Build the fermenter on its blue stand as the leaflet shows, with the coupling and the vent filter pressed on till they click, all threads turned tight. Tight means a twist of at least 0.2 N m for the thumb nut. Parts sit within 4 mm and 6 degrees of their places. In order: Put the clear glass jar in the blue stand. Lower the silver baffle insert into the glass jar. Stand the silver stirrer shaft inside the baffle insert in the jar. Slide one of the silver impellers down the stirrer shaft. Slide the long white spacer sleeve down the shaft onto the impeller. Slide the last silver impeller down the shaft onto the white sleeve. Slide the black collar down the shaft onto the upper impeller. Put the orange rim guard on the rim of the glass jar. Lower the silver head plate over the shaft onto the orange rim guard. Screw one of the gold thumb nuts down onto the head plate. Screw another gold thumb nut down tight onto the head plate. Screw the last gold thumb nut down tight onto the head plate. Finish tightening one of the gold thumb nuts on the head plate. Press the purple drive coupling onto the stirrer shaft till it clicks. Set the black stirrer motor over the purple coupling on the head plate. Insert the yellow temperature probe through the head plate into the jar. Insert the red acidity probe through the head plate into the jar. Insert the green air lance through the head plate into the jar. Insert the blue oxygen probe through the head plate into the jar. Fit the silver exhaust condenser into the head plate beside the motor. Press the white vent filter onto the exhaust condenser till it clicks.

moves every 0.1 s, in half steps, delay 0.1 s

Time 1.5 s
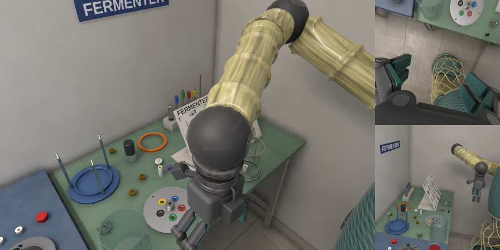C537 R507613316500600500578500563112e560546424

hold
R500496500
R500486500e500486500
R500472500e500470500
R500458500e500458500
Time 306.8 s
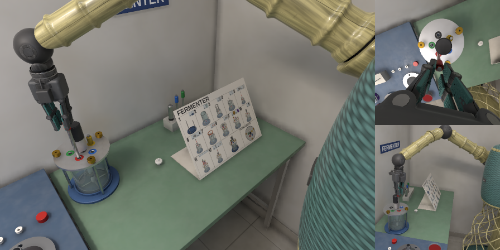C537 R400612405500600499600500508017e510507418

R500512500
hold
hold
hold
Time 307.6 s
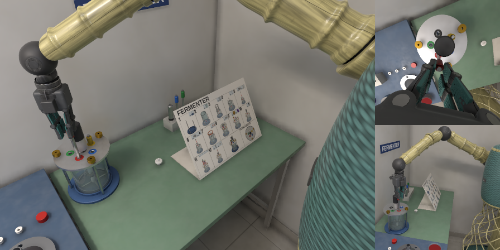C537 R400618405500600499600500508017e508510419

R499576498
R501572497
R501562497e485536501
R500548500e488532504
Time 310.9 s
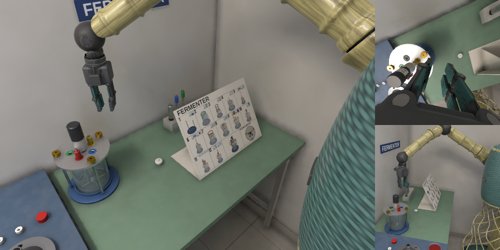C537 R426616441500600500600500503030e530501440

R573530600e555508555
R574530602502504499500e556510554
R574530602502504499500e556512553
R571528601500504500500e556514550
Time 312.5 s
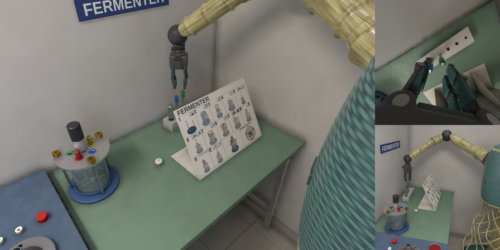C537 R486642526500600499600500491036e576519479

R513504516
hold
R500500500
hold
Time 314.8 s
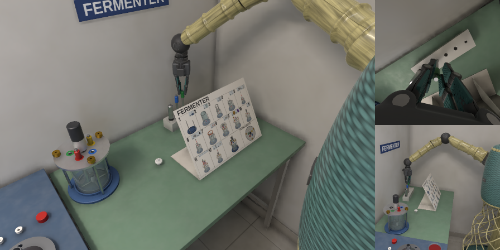C537 R488652529500600499599500490017e574526481

hold
R500478500e509492500
R500452500e514478497
R499424498e521462494
R498404496500498500500e524452490
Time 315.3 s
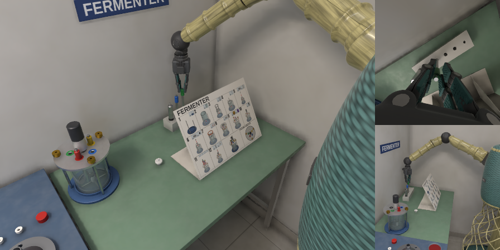C537 R488648530500600499599499490017e576524481

R496386493e524444486
R496378491499498498500e525442483
R493372490500496500500e524442481
R491374487500494500500e520446481
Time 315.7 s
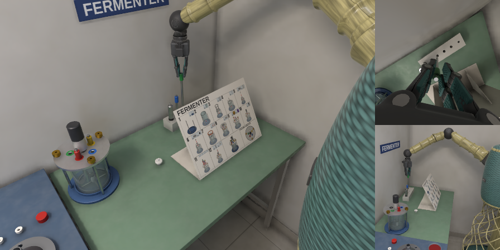C537 R487628529500600499600500491017e581513478

R482394478499490498500e508456480
R470418466499484498500e495466480
R450444445500472500500e481474480
R433460424500462500500e468480480
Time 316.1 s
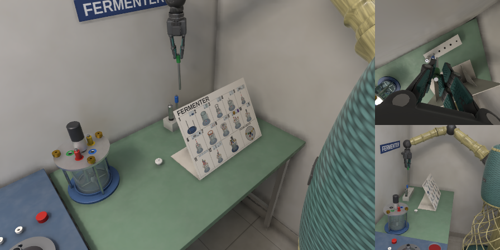C537 R483602524501600499600499499017e584503474

R423468409500454500500e458486479
R416470404500452500500e450488476
R416470404500452500500e447492475
R415470402500450500500e444492474
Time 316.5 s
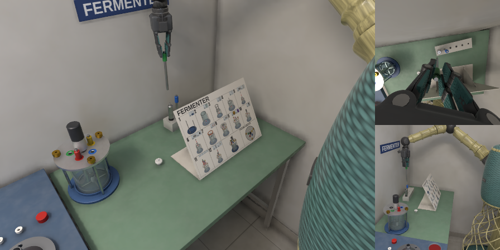C537 R468594506501600500595499531017e575499469

R415470402500450500500e444494472
R415470402498452501500e440496470
R417472403498452501500e440500470
R417470403498450501500e438502466
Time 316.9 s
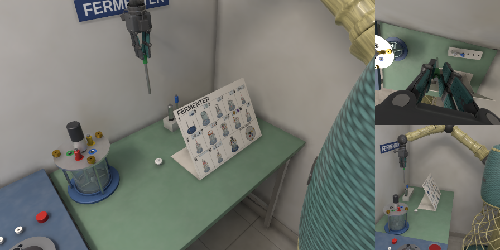C537 R449588486501600500578499563017e562497463

R416470404501450502500e435504463
R415470402500452500500e433508460
R415470402498452501500e431510456
R415470402498450501500e429512453
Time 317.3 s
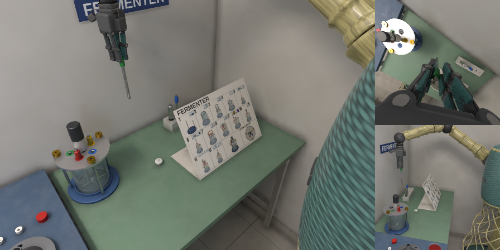C537 R434583467501600500553499585017e548498455

R418472403500450500500e427514449
R418470403501452502500e427514445
R418472403499452503500e426518441
R416472404498450501500e424524433
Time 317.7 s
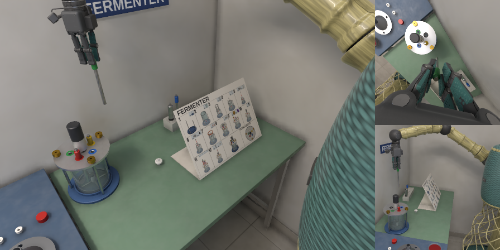C537 R416576446501600500519500598017e532501443

R419476406500452500500e422530430
R423480409500454500500e427532427
R435492423501462502500e438530435
R450508440501470502500e452530448
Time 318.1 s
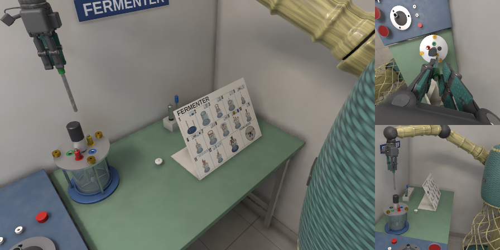C537 R396570424501600499478501598017e515508428

R468540463500480500500e468534471
R481570480500490500500e479536495
R489600492500494500500e489542510
R495614494e488546513
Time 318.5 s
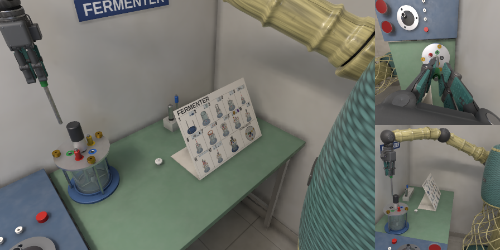C537 R388578414501600500463501593017e507515421

R498604496e494542514
R499582498
R500552500
R501530497
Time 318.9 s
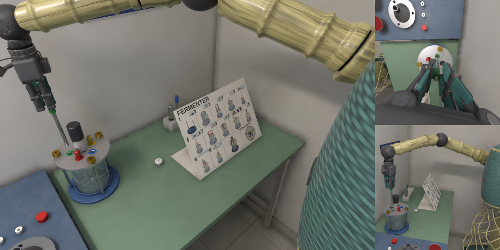C537 R387598413501600500461501592017e505524423

R501512497
R500502500501498502500
R500498500
hold
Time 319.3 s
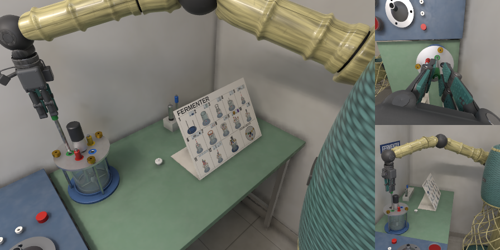C537 R387604413501600500461500592017e504526423

hold
hold
R501498502
hold
hold
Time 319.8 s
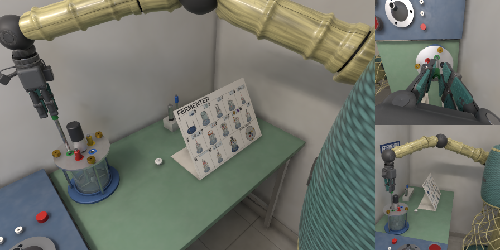C537 R387604413500600500461500592017e505525424

hold
R501512502
R504522503497500499500
R504526503
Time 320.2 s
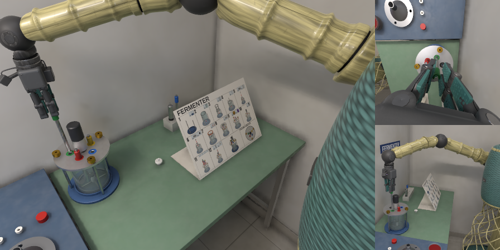C537 R387605414500600500461500592017e505526424

R501520502
hold
R499502498
hold
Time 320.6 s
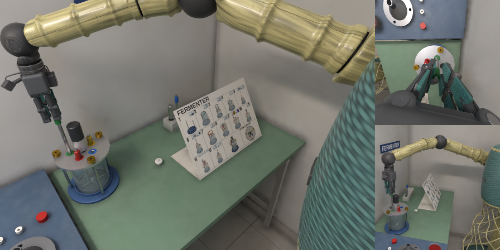C537 R387609414501600499461502592017e504528425

hold
R500522500
R502548499
R501570497e492536506
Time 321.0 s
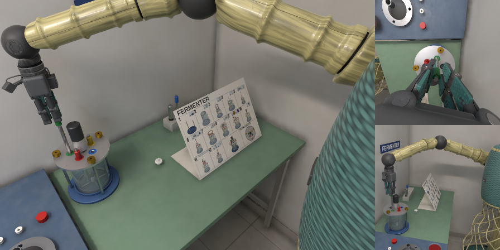C537 R387613414501600499461502592017e504529425

R500578500e489544505
R500584500e490546503
R500580500e488544499
R501572497e491540500
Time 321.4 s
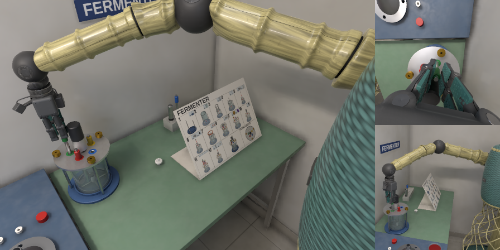C537 R387630414501600498461502592017e502538425

R502562499e493534499
R500544500e492526497
R500526500e500516500
R502510499e501506502
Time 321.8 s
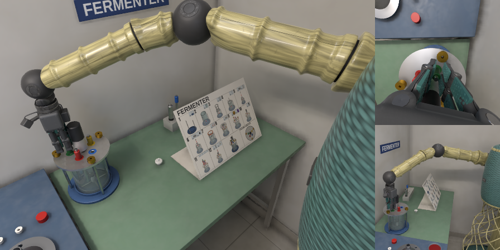C537 R387642414501600498461502592017e500545425

hold
hold
R500500500
hold
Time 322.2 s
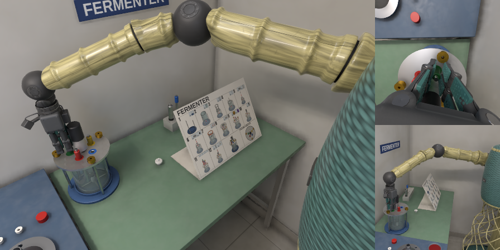C537 R387642414501600499461502592017e500546425

hold
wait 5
R500500500500500500513
hold
hold
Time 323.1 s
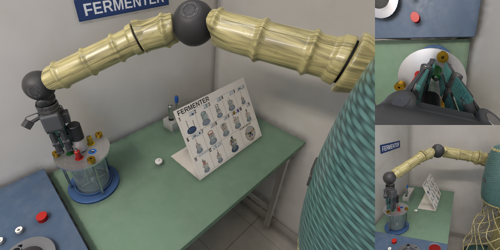C537 R387642414501600499461502592029e500546425

hold
hold
R502486499
R502466499
R502434499
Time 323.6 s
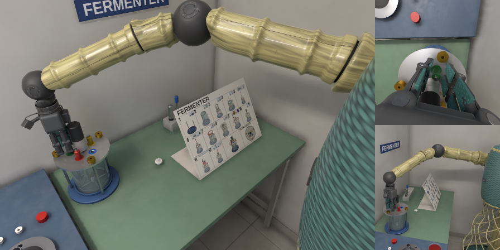C537 R387642414501600499461502592030e500545425

R503406501
R504390504502502499500e519442506
R509392509
R520418521500504500500
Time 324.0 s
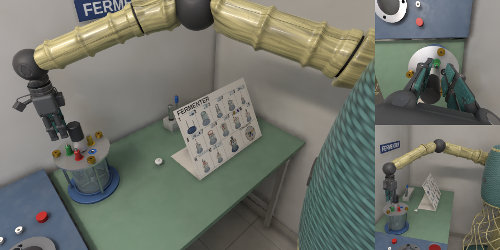C537 R388623414501600499461501592030e503534426

R531446536500506500500
R552476554499510498500
R569496575499512498500e561470568
R581510589498514501500e573476582
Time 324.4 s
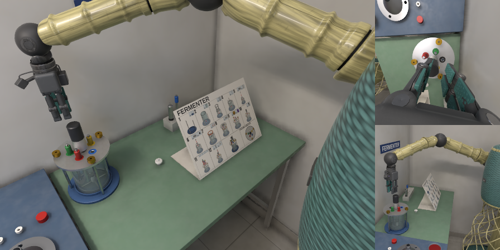C537 R395611422501600500466501594030e511524432

R587518593500516500500e575480579
R588524595499516498500e574484572
R586532591499516498503e572492567
R585536594500516500500e572496562
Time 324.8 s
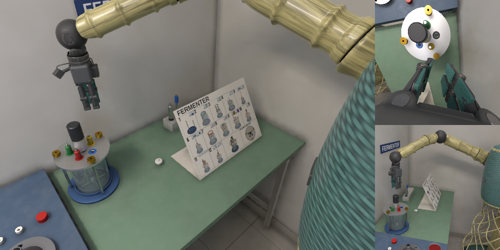C537 R413614441500600499476501597030e527519449

R585538594500516500500e570502559
R587536593499516498500e570504554
R586536591501516497500e571506552
R585536589502516499500e569508548
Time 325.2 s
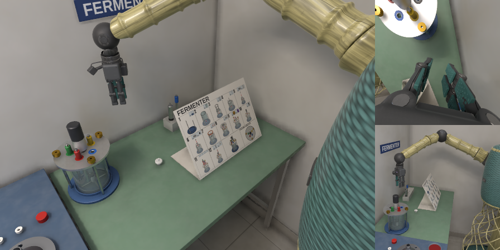C537 R431622462500600499488501599033e542519462

R584536592500516500500e570510545
R584536592500514500500e568512542
R587538593502514499500e567514540
R586536591501516497500e565518537
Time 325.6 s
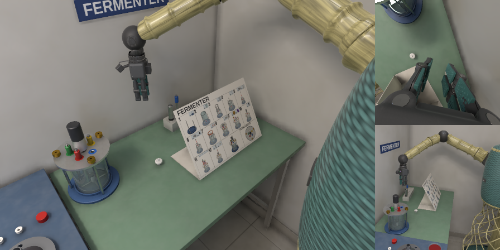C537 R449630482500600499500501600033e558521472

R587536593499516498503e566520534
R584536592500516500503e564520530
R583536590502516499503e561520528
R575532579502514499503e552520523
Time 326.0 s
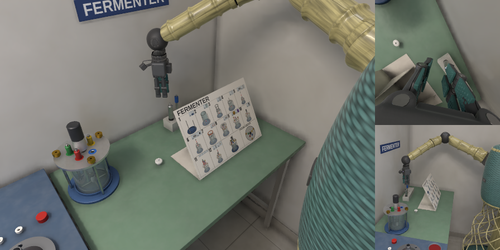C537 R468639502500600499512501599033e572525480

R565526566502512499503e545516518
R543518546502508499500e530514512
R524510526500504500500
R513504512500502500500
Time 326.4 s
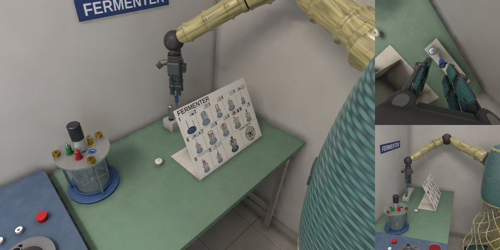C537 R482645517500600499520501598036e582529484

hold
hold
R499498498
hold
R497504499500500500497
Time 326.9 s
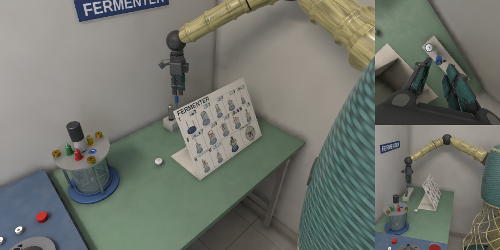C537 R483645518500600499521501598036e583530485

R496524500
R493542499
R495544498
R497532499
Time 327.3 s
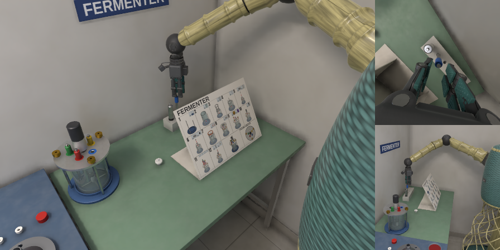C537 R482650518501600499521501598033e581533485

R501516497
hold
R499498498502500499497
R500498500502500499467
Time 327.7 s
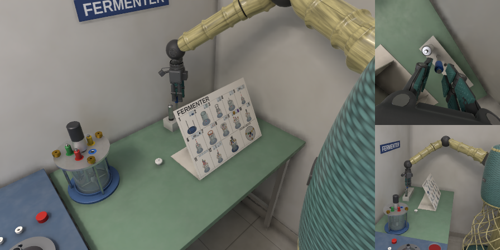C537 R482655518500600499521501598033e579535485

hold
hold
hold
hold
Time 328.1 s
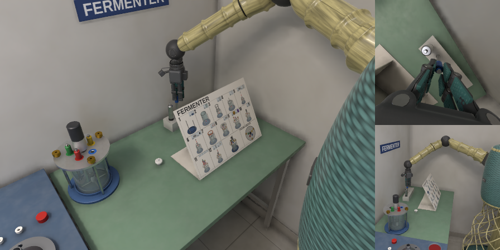C537 R482655519501600500521500598017e579534485

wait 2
R499494498
R499476498
R499454498e518482500
R499430498
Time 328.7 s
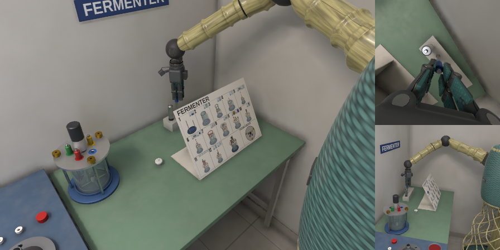C537 R482653519501600500521500598017e579533485

R500414496
R496396493
R495388489e524452490
R489382483e521452487
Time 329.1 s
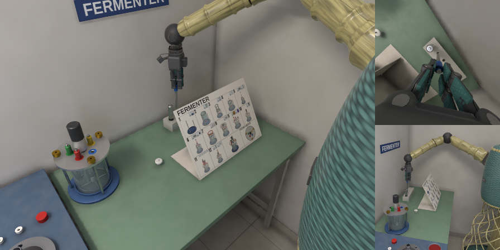C537 R482635518500600500521500598017e584524483

R484390477e510452484
R471412461e494458483
R457440441
R443462419
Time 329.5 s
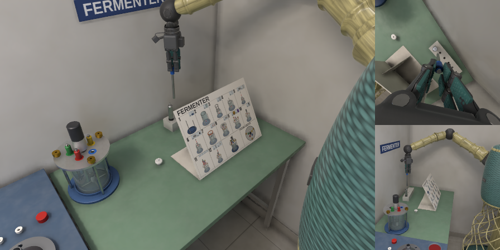C537 R479613513501600500521500598017e587515480

R430472401e448472472
R426476394498502501500e443478471
R426478392e439478468
R426478392e436478465
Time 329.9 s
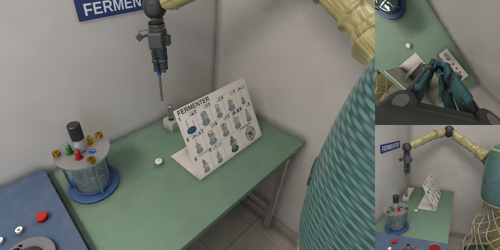C537 R465606493501600500522500598017e576508474

R426478394e434478462
R426478392e432480458
R426478394e430482455
R426478394e431486452
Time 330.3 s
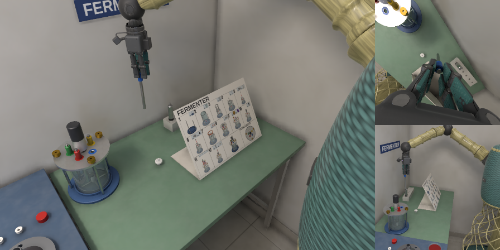C537 R449601470501600499522500598017e562503466

R426478394e430488450
R426478392e428490446
R426478392e429492444
R427480396e432496440
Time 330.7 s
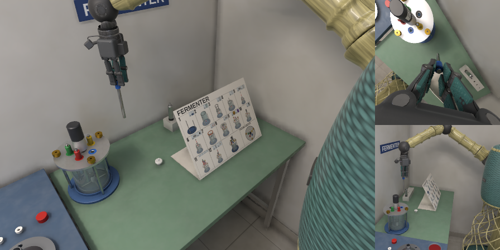C537 R433597447501600499522500597017e546500454

R429484399e434500439
R440504412e439510450
R450526427e446518460
R462548447e454526471
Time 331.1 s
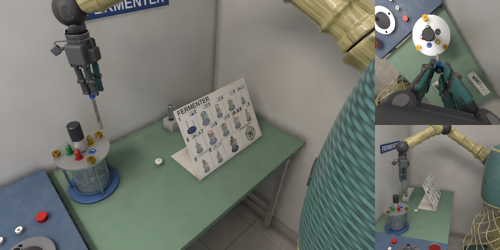C537 R418595426501600499522500597017e531501442

R474556462e463530480
R483546475e476524488
R491526487e487512493
R497510495e497504499
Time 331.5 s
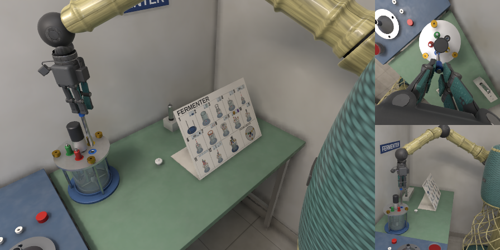C537 R412605417501600499522500597017e523506437

Re500502500
hold
hold
R502510499
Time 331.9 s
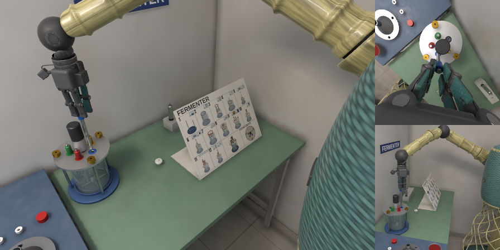C537 R411607416501600499522501597017e522507436

R504522498503500501500
R502526499
R500520500
hold
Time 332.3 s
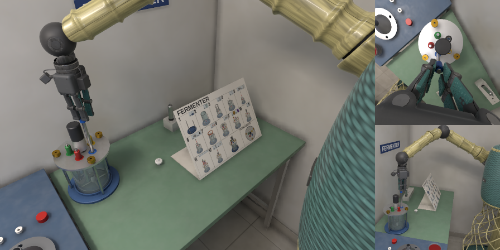C537 R412610416501600500522500597017e521508436

hold
hold
R500520500
R500544500e489524505
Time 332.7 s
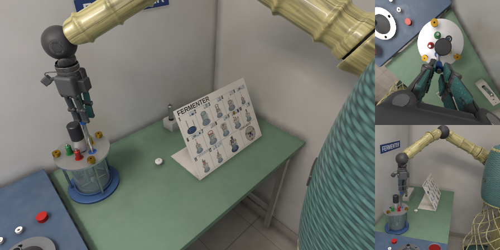C537 R412612416500600500522500597017e521509436

R500566500e487536509
R500576500
R502578499
R501576497
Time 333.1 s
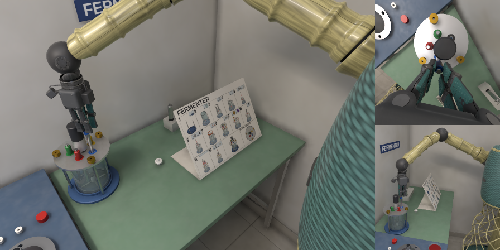C537 R412622416501600500522500597017e518515437

R502566499e483538502
R502556499
R501540502
R502524499
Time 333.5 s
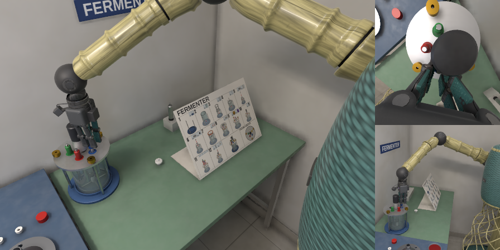C537 R412639416500600500522500597017e514523437

R502508499
hold
hold
R502500499499500498512
